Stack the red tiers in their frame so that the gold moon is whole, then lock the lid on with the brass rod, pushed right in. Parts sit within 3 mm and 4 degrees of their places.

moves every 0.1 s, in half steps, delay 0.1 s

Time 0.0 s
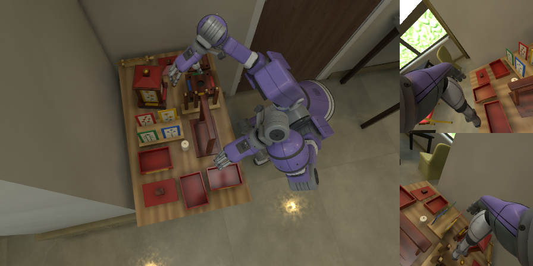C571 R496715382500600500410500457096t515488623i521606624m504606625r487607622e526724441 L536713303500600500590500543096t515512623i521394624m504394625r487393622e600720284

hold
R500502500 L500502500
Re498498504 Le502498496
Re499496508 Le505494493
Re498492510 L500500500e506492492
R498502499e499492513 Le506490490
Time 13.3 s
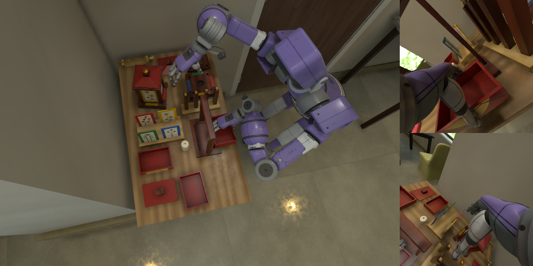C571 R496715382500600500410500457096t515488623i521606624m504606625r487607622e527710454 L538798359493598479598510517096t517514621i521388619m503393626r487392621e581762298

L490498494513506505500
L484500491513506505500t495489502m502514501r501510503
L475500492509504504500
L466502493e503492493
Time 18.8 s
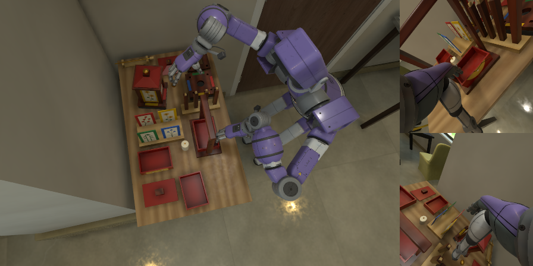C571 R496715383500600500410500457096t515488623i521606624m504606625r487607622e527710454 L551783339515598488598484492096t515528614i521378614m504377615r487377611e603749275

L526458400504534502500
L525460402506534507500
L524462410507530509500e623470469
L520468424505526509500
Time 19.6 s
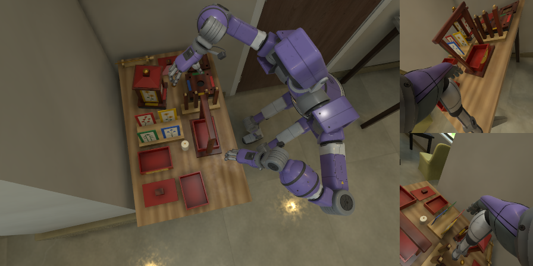C571 R496715382500600500410500457096t515488623i521606624m504606625r487607622e527710454 L559770309503599490590493457096t515528614i521378614m504377615r487377611e639740265

hold
hold
B504501497
B514504488
B529508476
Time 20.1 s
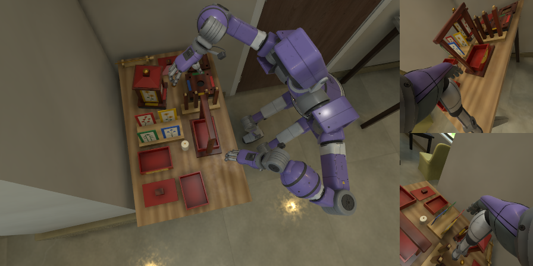C571 R495715383500600500409500458096t515488623i521606624m504606625r487607622e526710454 L558770309503599490590493456096t515528614i521378614m504377615r487377611e636740263

B543512464
B553515457
B557515454
B557515454
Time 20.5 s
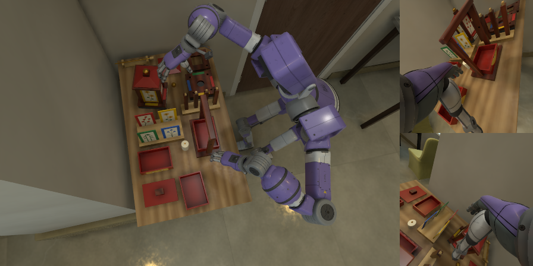C571 R480715386500600500405500467096t515488623i521606624m504606625r487607622e518710453 L535770306502599490585493447096t515528614i521378614m504377615r487377611e605740251

B549513460
B537510469
B521506481
hold
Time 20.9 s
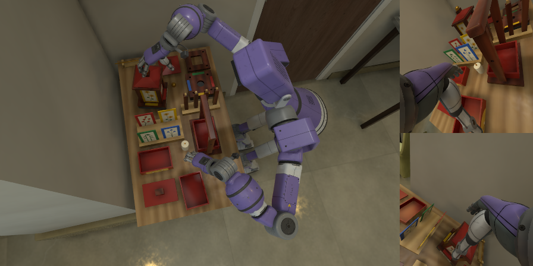C571 R464716390500600500402500478096t515488623i521606624m504606625r487607622e510710454 L510770305502599490578492438096t515528614i521378614m504377615r487377611e578740244

hold
hold
hold
hold
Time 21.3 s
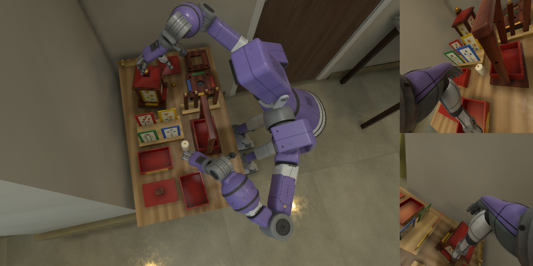C571 R465715391500600500402500478096t515488623i521606624m504606625r487607622e511710454 L510770305501599490578493438096t515528614i521378614m504377615r487377611e578740244

hold
hold
L483506504502506501500
L462512508504514502500
